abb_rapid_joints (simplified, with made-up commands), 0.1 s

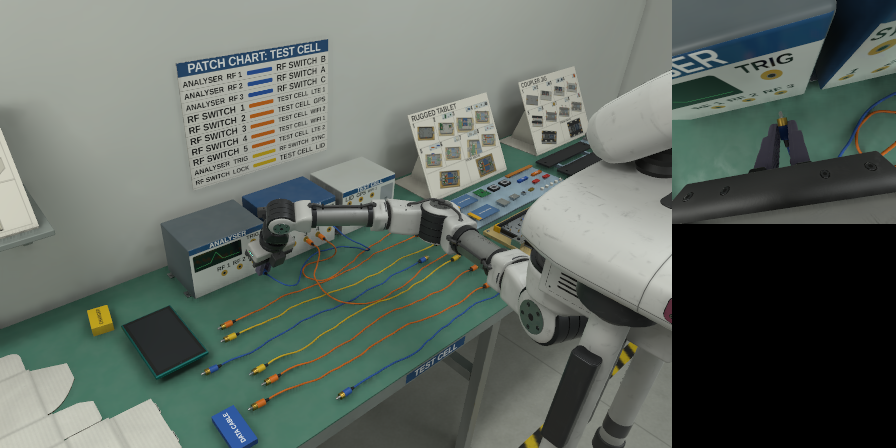R joints 19 87 -87 79 64 -80 60, 900 207 851, 42 0 -91, 1 -100 0, 13. Torso joints 578. Base. Camera -65 755 1666, 66 -54 -52, -62 -78 2
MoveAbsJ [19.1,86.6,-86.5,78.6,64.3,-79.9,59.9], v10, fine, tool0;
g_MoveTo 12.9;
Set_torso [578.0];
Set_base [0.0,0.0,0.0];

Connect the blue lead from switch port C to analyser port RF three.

MoveAbsJ [18.3,86.5,-86.0,75.2,64.5,-79.1,57.3], v150, fine, tool0;
g_MoveTo 0.0;
